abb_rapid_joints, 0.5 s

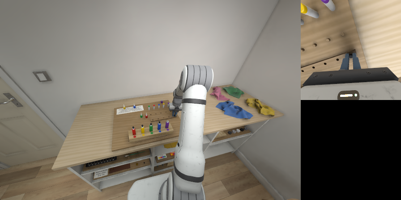R joints 21 34 104 0 41 -8, 560 -193 41, 1 -1 -100, -22 -98 0, 10. Torso joints 494. Base. Camera 8 133 679, 77 -16 -62, -20 -98 0
MoveAbsJ [21.1,34.2,103.7,0.0,41.2,-8.2], vmax, fine, tool0;
g_MoveTo 10.4;
Set_torso [494.5];
Set_base [0.0,0.0,0.0];

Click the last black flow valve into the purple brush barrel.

MoveAbsJ [20.0,28.4,105.2,-0.5,45.7,-8.4], vmax, fine, tool0;
g_MoveTo 0.4;
Set_base [0.1,0.0,0.0];
